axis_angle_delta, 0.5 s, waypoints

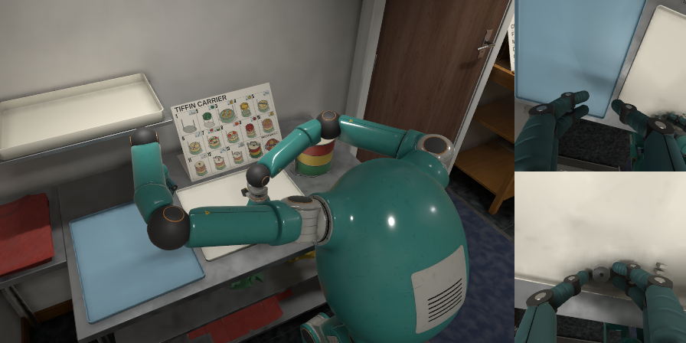R 315 215 830, -1 1 -100, 19 -98 -1, 33, tips 0 -25 145, 12 25 146, -12 24 147. L 412 497 1006, 0 0 -100, 17 -98 0, 31, tips 0 25 145, 12 -24 146, -12 -24 147. Base. Camera -462 655 1844, 66 -37 -65, -50 -87 -1

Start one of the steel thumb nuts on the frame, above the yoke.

right position: 0.0 0.0 -0.7; rotation: 0.79 -0.02 -0.61 0.1; gripper: 2.3; thumb: 0.0 0.3 0.0; index: 0.0 -0.3 0.0; middle: 0.0 -0.3 0.0
left gripper: 3.1; thumb: 0.0 0.0 0.0; index: 0.0 0.0 0.0; middle: 0.0 0.0 0.0
